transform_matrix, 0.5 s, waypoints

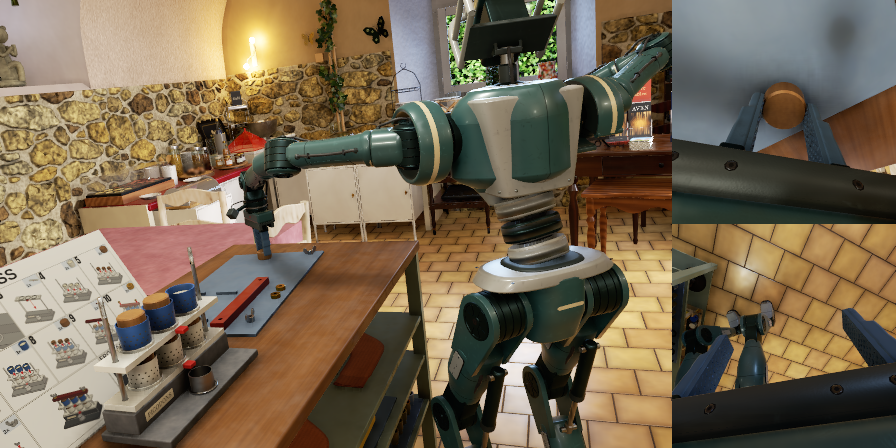R 349 -330 982, 0 0 -100, 0 -100 0, 110. L 512 537 895, 0 0 -100, 97 26 1, 40. Base. Camera -1064 698 1341, 94 -23 -25, -27 -95 -13
right matrix: 1.000 0.001 0.000 0.349 0.001 -1.000 0.000 -0.330 0.000 0.000 -1.000 0.982; gripper: 0.110
left matrix: -0.261 0.965 0.005 0.512 0.965 0.261 0.001 0.537 0.000 0.005 -1.000 0.895; gripper: 0.040
base: 0.000 0.000 0.000

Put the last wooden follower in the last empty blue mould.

left matrix: -0.261 0.965 0.005 0.512 0.965 0.261 0.003 0.537 0.002 0.006 -1.000 0.927; gripper: 0.033
